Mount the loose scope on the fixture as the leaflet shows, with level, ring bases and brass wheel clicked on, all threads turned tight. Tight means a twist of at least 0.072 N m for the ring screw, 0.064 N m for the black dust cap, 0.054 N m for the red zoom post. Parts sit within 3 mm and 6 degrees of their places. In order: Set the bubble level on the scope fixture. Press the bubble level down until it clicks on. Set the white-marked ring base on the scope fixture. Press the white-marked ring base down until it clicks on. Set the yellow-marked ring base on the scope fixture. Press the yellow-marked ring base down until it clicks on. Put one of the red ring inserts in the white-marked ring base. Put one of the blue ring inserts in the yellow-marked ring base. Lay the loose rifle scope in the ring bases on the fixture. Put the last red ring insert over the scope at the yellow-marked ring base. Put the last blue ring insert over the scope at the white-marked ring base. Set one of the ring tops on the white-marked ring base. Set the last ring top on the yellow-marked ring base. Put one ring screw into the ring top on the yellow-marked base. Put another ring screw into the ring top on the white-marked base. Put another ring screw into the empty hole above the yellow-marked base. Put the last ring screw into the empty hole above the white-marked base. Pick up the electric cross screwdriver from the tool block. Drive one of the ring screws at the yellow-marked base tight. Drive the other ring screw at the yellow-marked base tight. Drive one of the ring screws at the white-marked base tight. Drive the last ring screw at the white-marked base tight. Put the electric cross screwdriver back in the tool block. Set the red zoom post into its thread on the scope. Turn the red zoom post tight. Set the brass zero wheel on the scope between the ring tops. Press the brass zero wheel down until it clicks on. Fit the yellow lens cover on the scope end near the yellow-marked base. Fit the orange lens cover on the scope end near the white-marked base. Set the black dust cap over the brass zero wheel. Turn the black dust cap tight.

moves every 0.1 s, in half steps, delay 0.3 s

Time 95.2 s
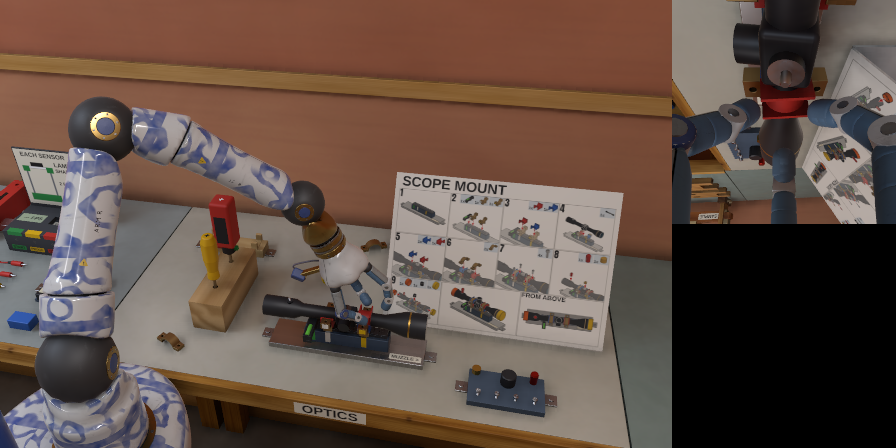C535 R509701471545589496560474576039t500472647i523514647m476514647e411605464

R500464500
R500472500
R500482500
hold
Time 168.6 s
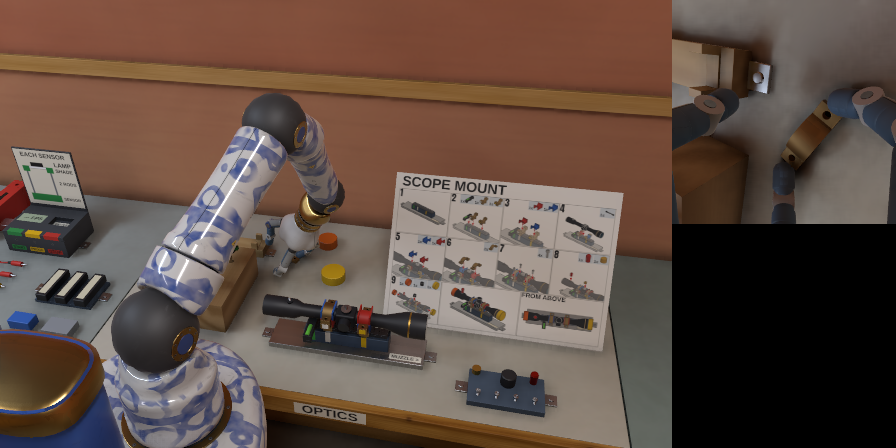C535 R463724539458585533567553447069t500457646i537521646m463521646e473607469

Rt500508500i493496501m507496501
R500500500t500503500i499500500m501500500
R500500500t500503499i494498499m505498499
Rt500502499i493497498m507498498
Rt500505499i491496498m509496498
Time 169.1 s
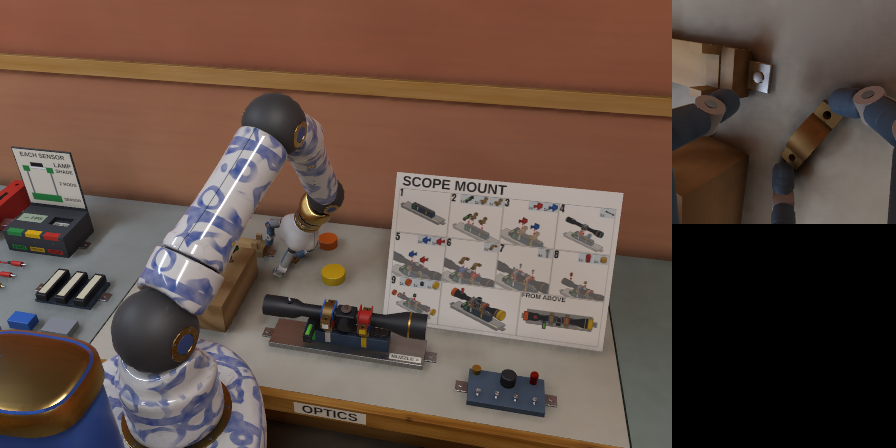C535 R463724539459585533567553447066t500459647i537521647m464520647e473607469

hold
Rt500505499i492497499m509497498
Rt500504499i491497498m510497498
R500500500t500504499i490497498m511497498
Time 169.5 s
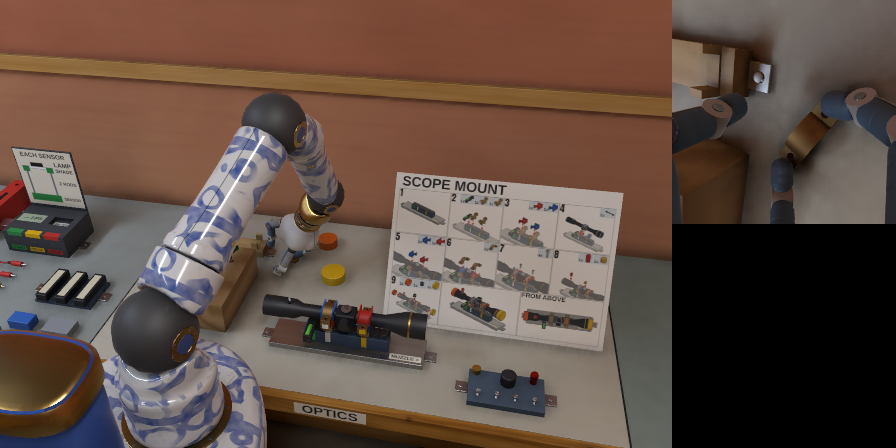C535 R463723539459585533567553447057t500464646i533517645m467517646e473607469

Rt500504500i488496498m512496498
Rm512496497
Rt500502500m512497497
R500494500
R500480500502498501500i488498497
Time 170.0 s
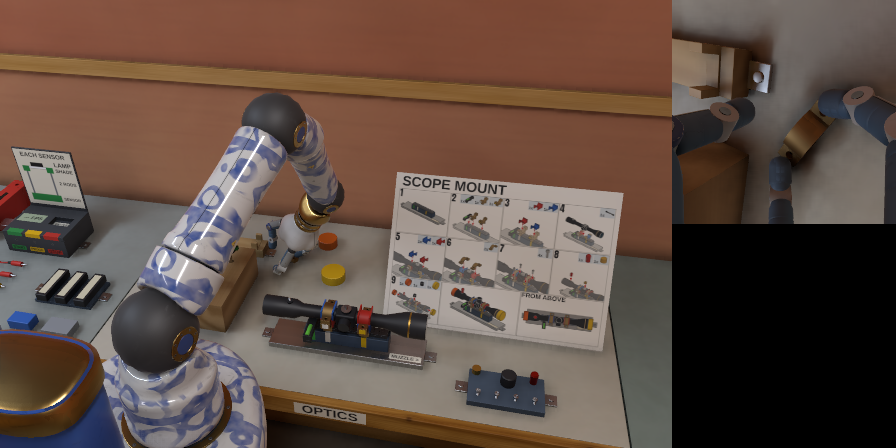C535 R463724539459585533567553447052t500470645i533515646m468515646e473607469

R500458500502488501500
R500432500500470500500
R502412501500448500500
R504402498500428500500
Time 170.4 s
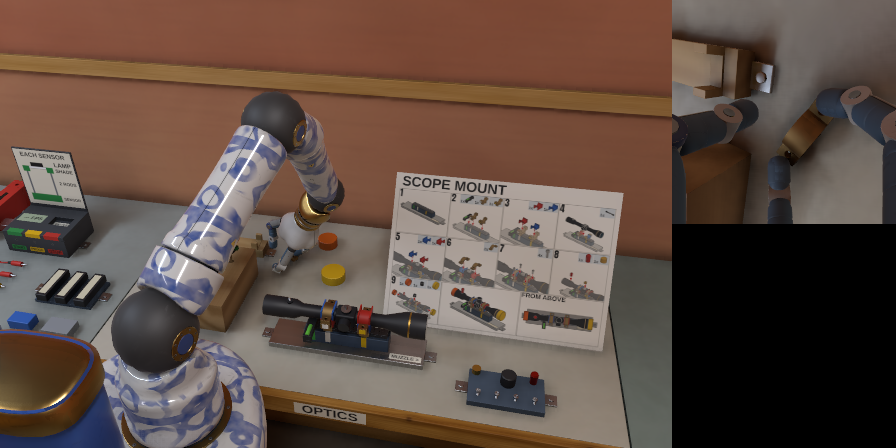C535 R463723539459585533567553448050t500471645i533514646m468514646e473606468

R511400490499418497500
R519414476499414497500
R528434461498414499500
R538458449500414500500
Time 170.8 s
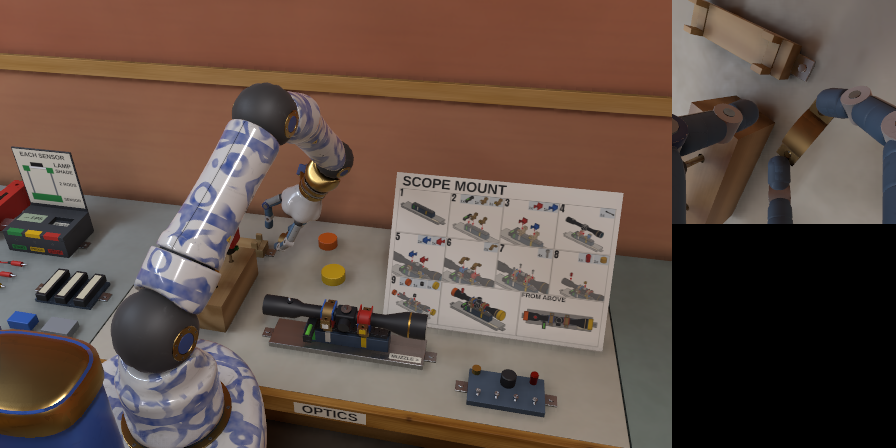C535 R463705538449584518580554474050t500472645i533514646m468514646e470603468

R543478442500414500500
R542492439498412499500
R542500439498412499500
R539502440498412499500
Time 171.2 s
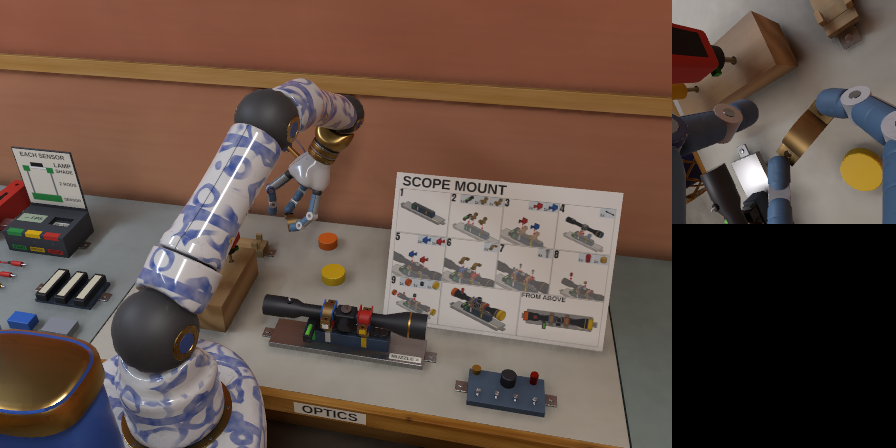C535 R469690530450585486581552526050t500472645i533514646m468514646e470606470

R539502440498412499500
R536502440498412499500
R536502440498412499500
R539500437499412497500
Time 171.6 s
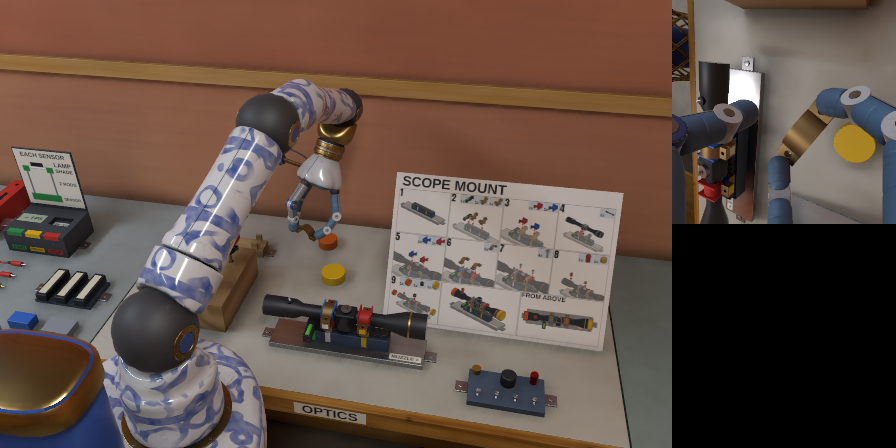C535 R478689517468586459551552569050t500472645i533514646m468514646e470608471

R540500435499412497500e485438456
R541500433499412497500
R543500433499412497500
R545500427501412498500
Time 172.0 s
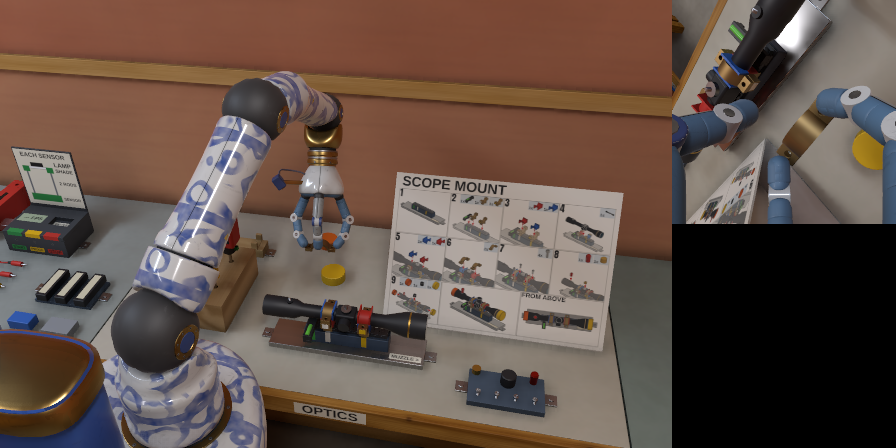C535 R487690504499585448500552585050t500472645i533514646m468514646e466599467

R548498421500414500500
R554498416499414497500
R552506419499420497500
R543522433499432497500
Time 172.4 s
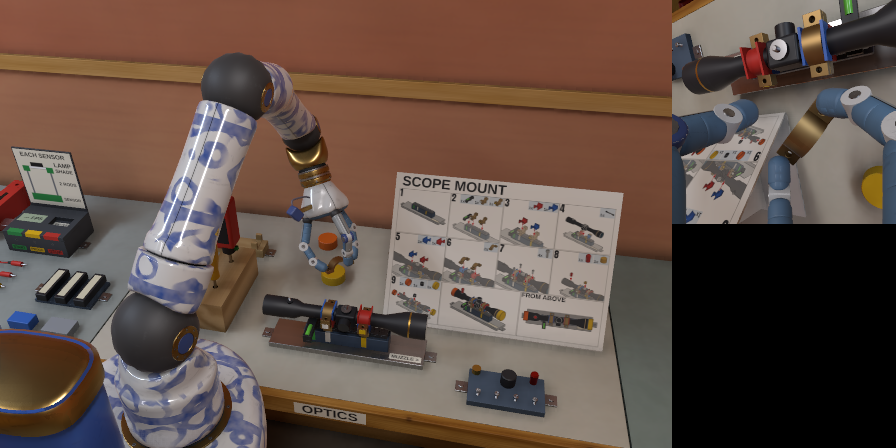C535 R497690490531586458450552569050t500472645i533514646m468514646e462585454

R528534454498452499500
R513538480500470500500
R501530494500486500500
hold
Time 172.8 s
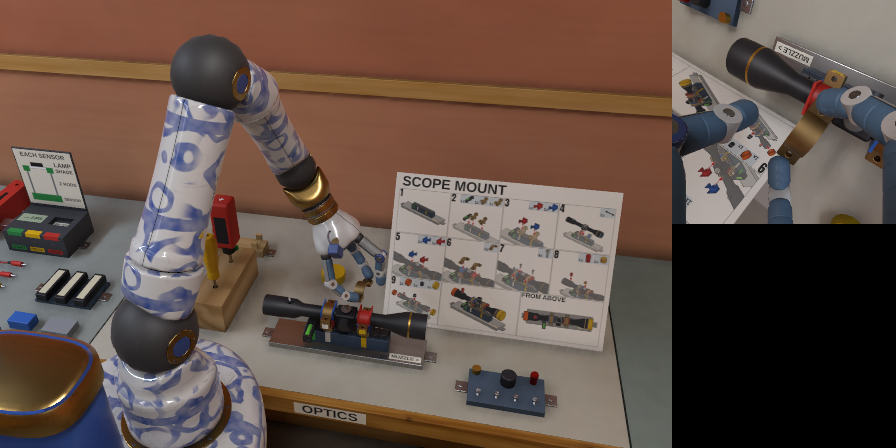C535 R508692474549585482421552531050t500472645i533514646m468514646e458575438

R500504500500498500500
hold
hold
R500502500502500508500
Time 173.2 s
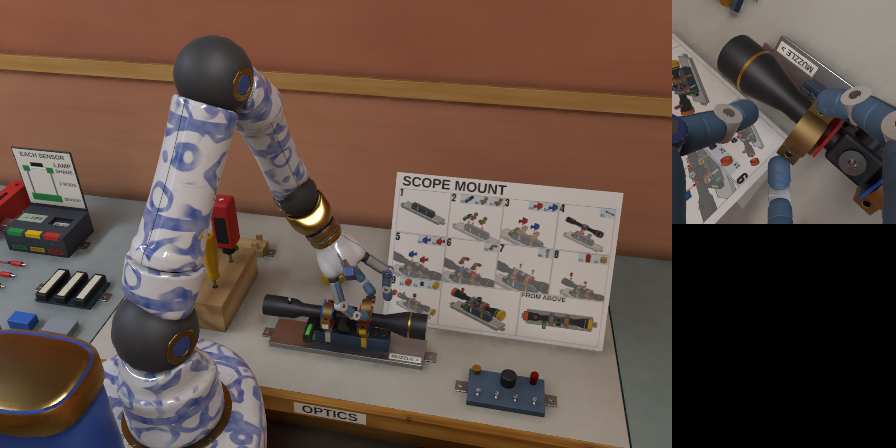C535 R509698471551585489417552519050t500472645i533514646m468514646e459575439

R501504498504500516500
R504506498506500520500
R503506499507500519500
R500506500504500512500
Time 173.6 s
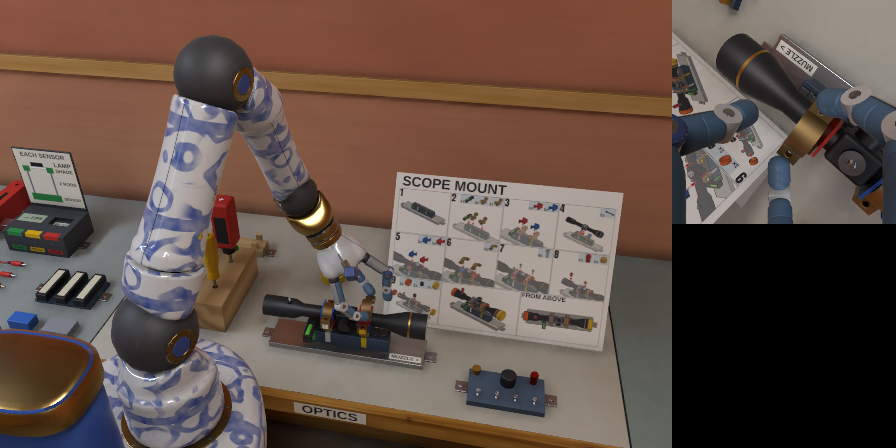C535 R509698471551586489416552519050t500472645i533514646m468514646e460575438

R500508500
hold
hold
hold
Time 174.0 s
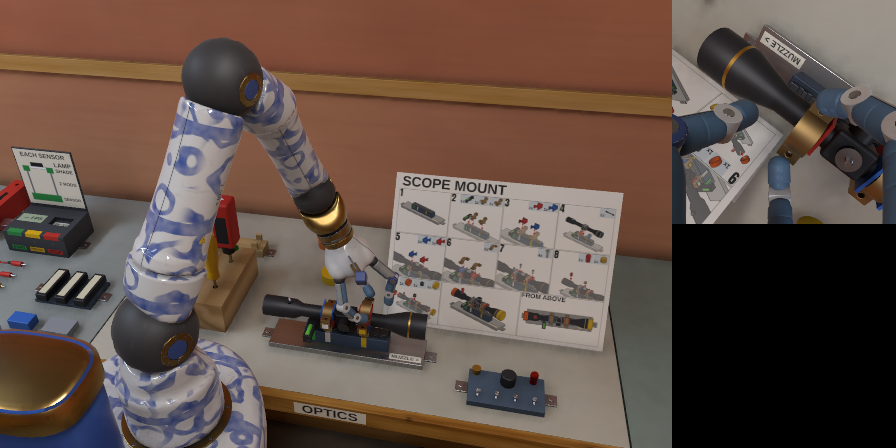C535 R509700471538592493410539521050t500472645i533514646m468514646e463575435

hold
R498490499500498500500
R497484501
R492488502503498499500
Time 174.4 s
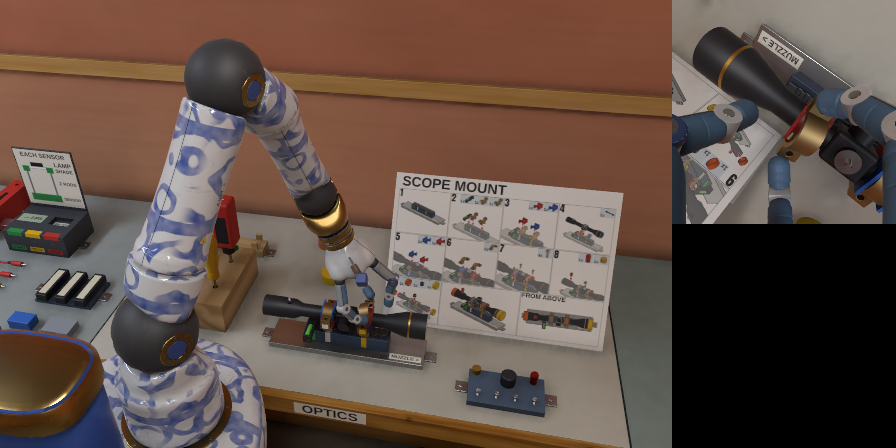C535 R509700471538592493410539521050t500472645i533514646m468514646e463575435

R486494503
R489500503500500500500
hold
R502504501
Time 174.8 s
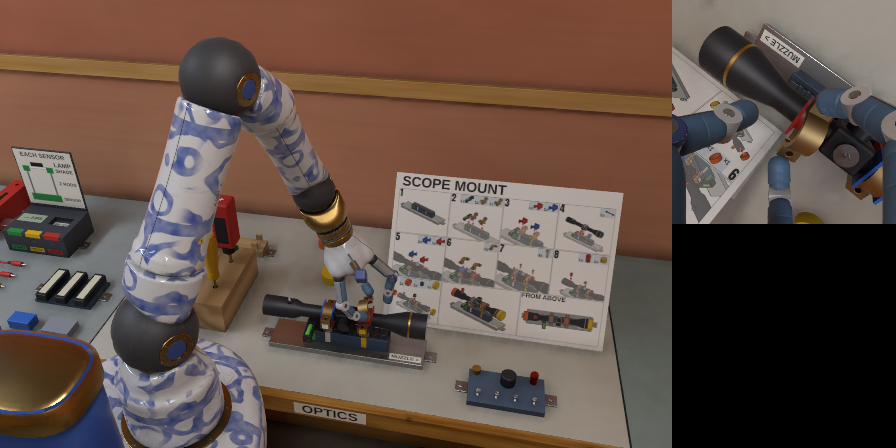C535 R509698471538592494410539520050t500472645i533514646m468514646e462574434

R503502499
R504502498
R505502499
R505504499
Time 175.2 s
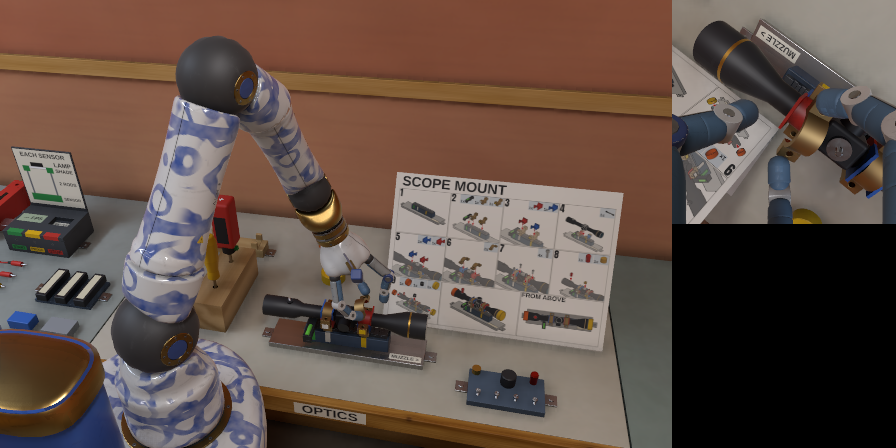C535 R507699472538592494410539520050t500472645i533514646m468514646e461574434

hold
R503502499
hold
R500500500
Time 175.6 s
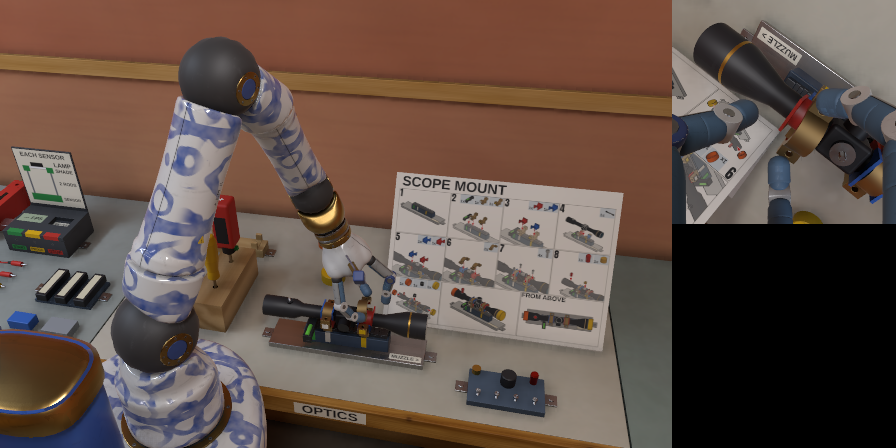C535 R508699472538592494410539520050t500472645i533514646m468514646e462574435

hold
hold
hold
hold
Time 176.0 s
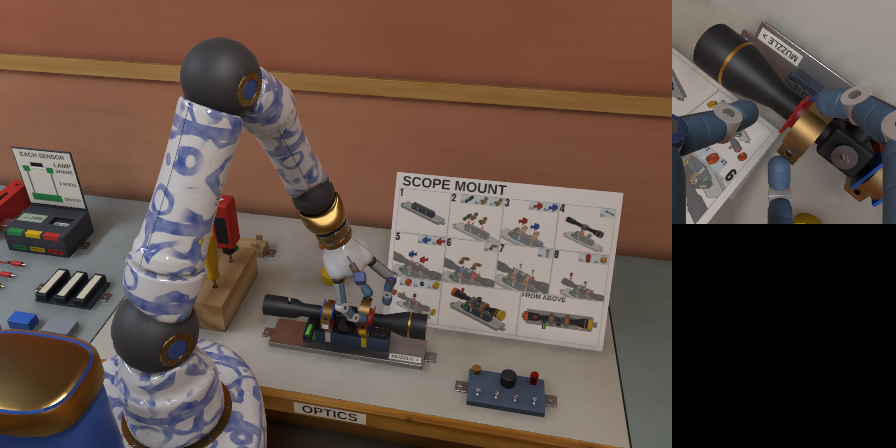C535 R509699471538592494410539520050t500472645i533514646m468514646e462575435

R503500499
R505502499
R505502499
hold
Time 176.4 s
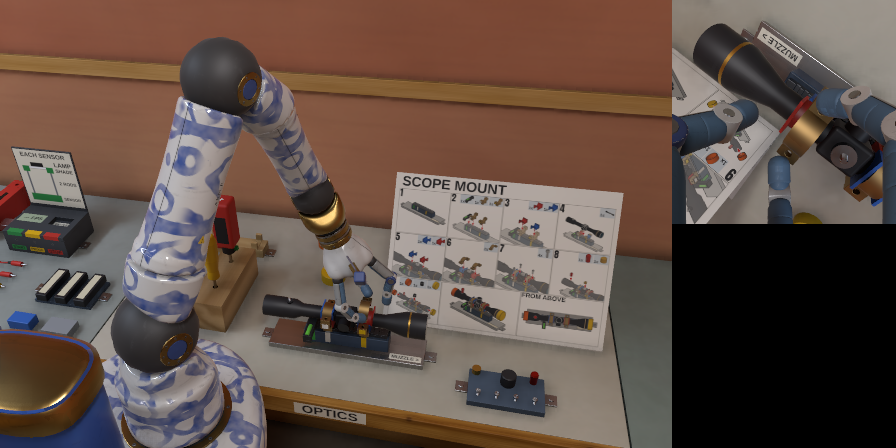C535 R508699472538592494410539520050t500472645i533514646m468514646e462575435

R500502500
R498504499
R497504501
hold
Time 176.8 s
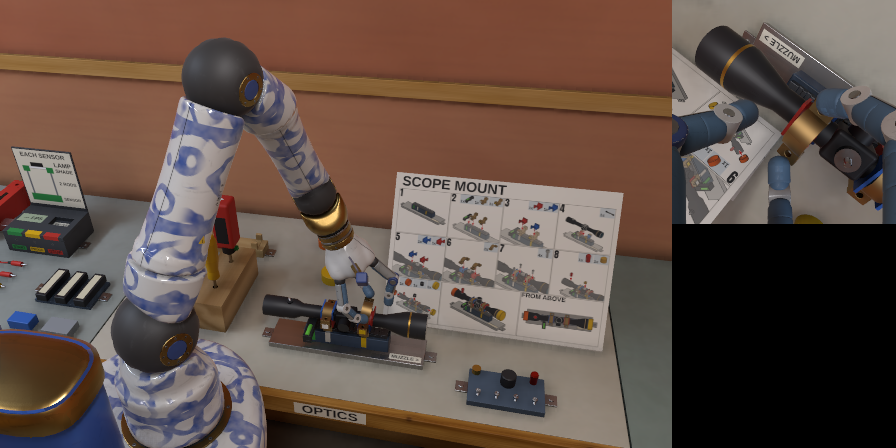C535 R509700471538592494410539520050t500472645i533514646m468514646e463575435

hold
R500502500
hold
hold
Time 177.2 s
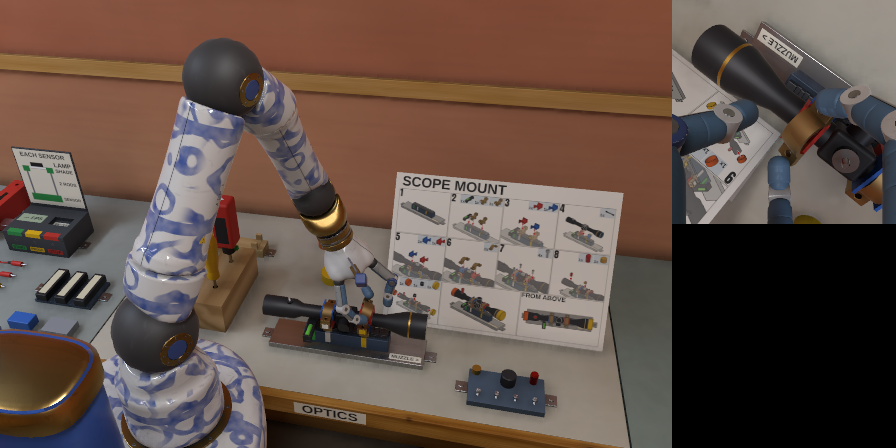C535 R509700471538592494410539520050t500472645i533514646m468514646e463575435

R500494500
R503488499497500501500
R507490500
R510496499
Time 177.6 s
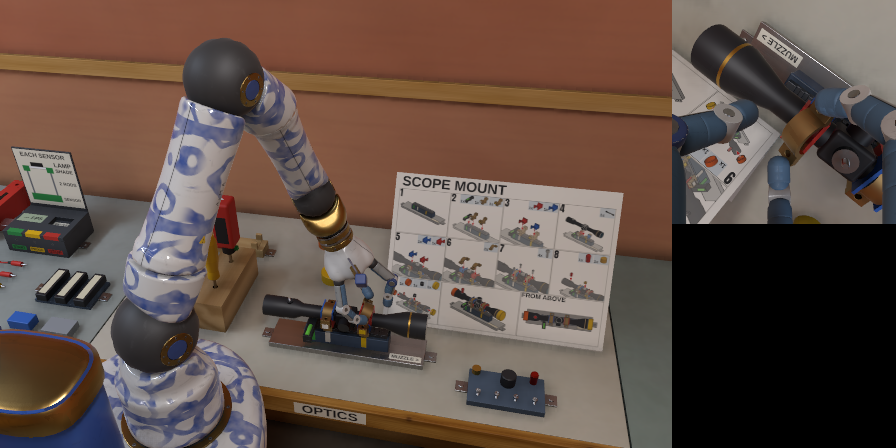C535 R509700471538592494410539520050t500472645i533513646m468514646e463575435

R505502499
hold
R500502500
R497502501
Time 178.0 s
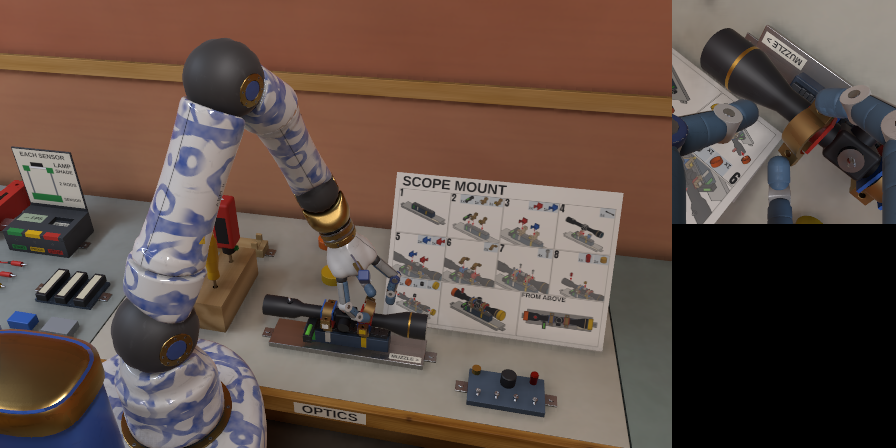C535 R510699471538592493410539520050t500472645i533513646m468514646e463575434

hold
R497502501
R497502501
R496504500
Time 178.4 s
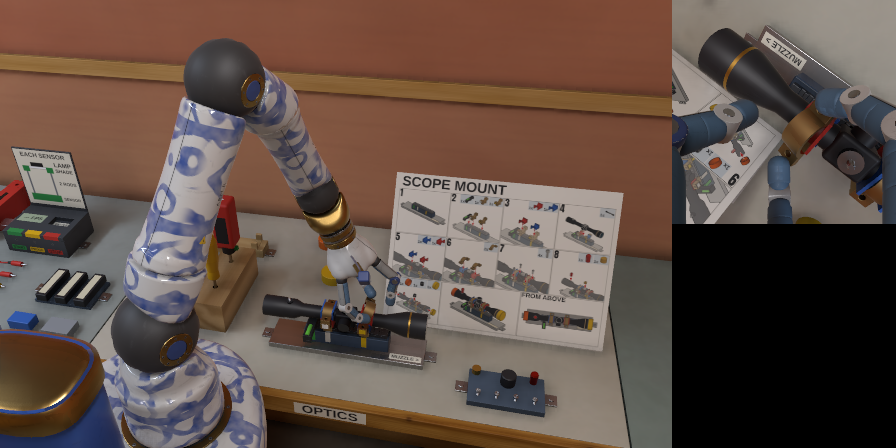C535 R510700471538592493410539520050t500472645i533513646m468514646e463575435

R497502501
hold
hold
hold
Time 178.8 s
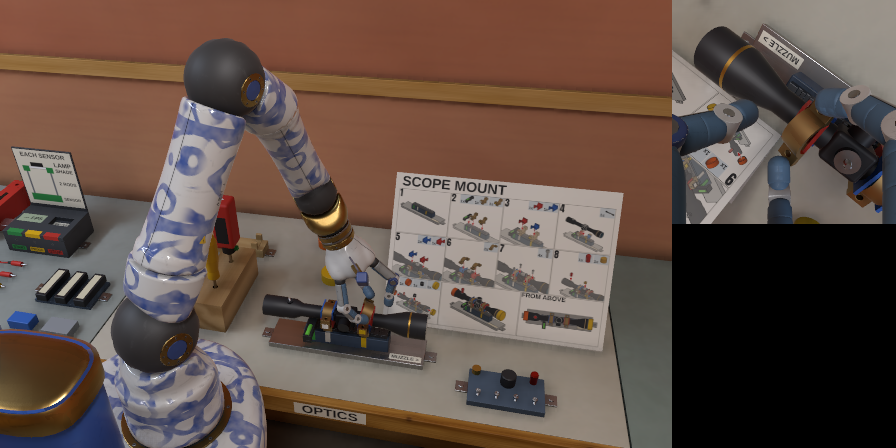C535 R509700471538592493410539520050t500472645i533513646m468514646e463575435

R498498499503500499500
hold
R504498498
R508500498
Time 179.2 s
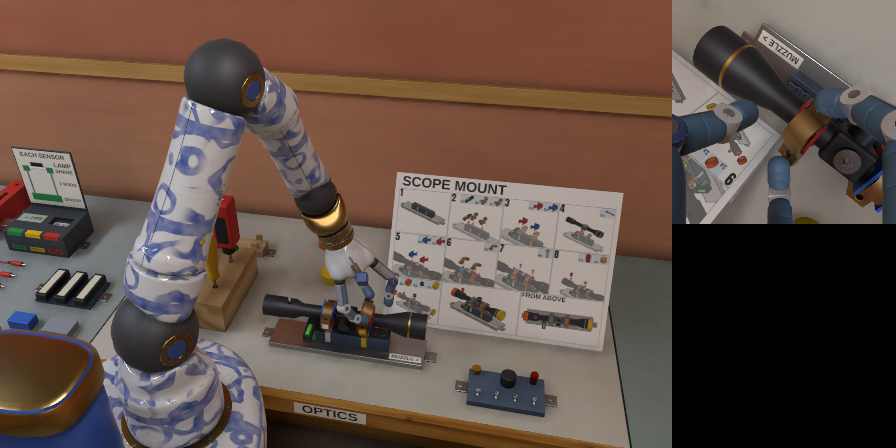C535 R509700471538592493410539520050t500472645i533513646m468514646e463575435

R508502498
R503502499
R497502501
R495502501
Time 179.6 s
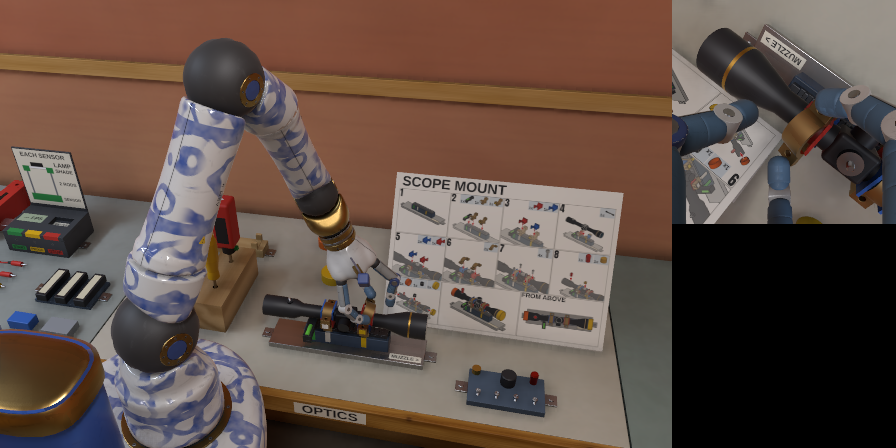C535 R510700471538592494410539520050t500472645i533513646m468514646e463575435

R495502501
hold
R497504501
R496506500
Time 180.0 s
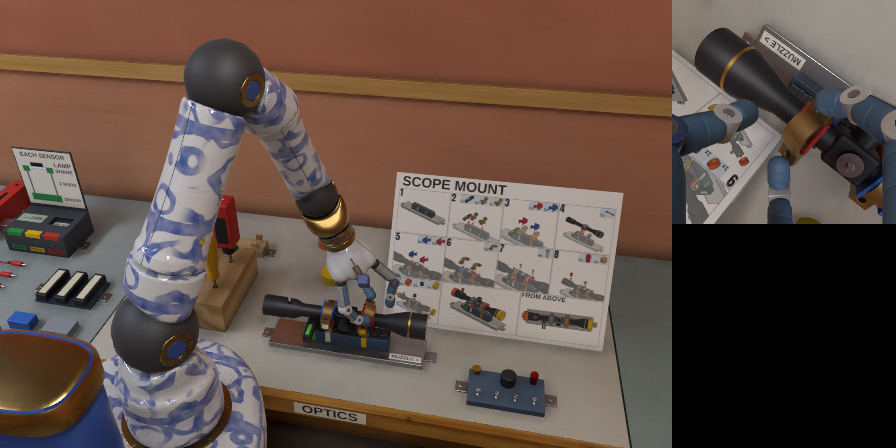C535 R510700471538592494410539520050t500472645i533513646m468514646e463575435

hold
hold
hold
hold
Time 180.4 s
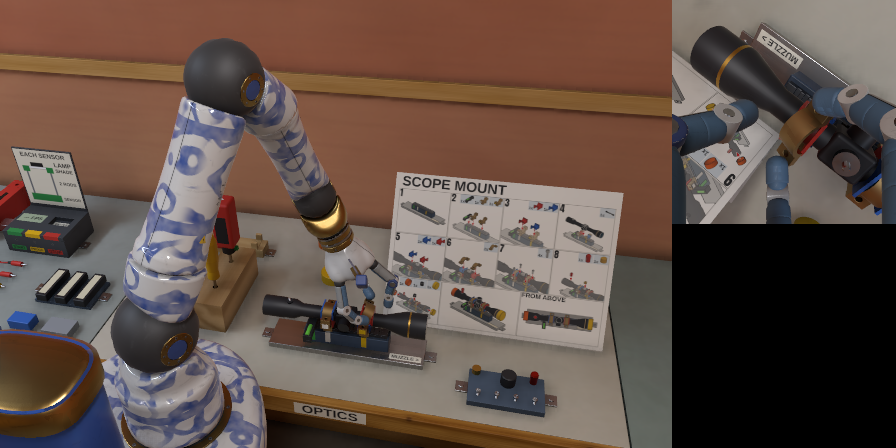C535 R509701471538592494410539520049t500472645i533511645m467512646e463575436

R502502501
R507502500
R513502498
R510504499
hold
R500506500
R497506501
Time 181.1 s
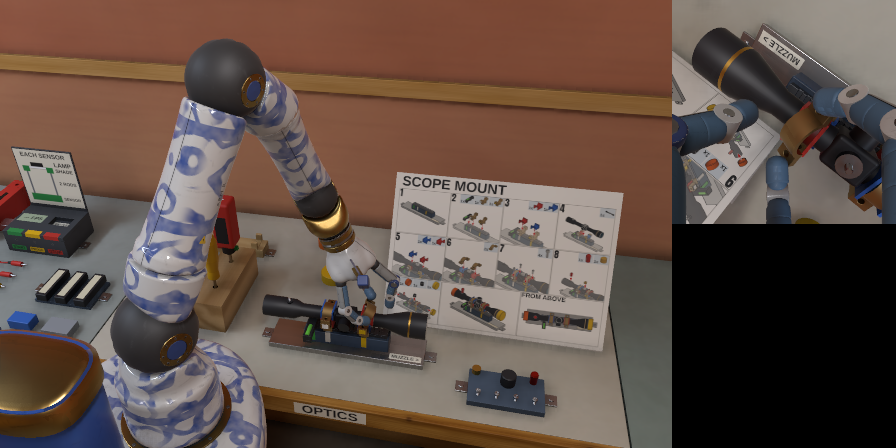C535 R510701471538592494410539520049t500472645i533512645m467512646e464575436

R496506502
R496508502
R496508502
R495508501
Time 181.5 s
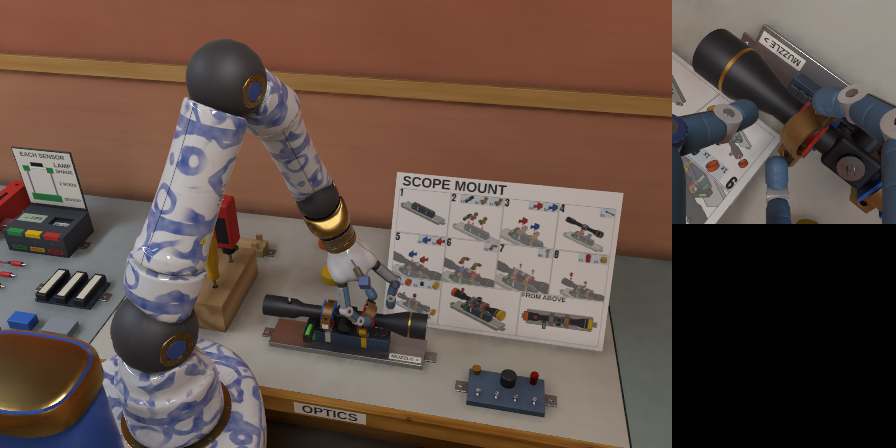C535 R510701471538592494410538520049t500472645i532511645m467512646e464576436

R497508501
hold
hold
hold
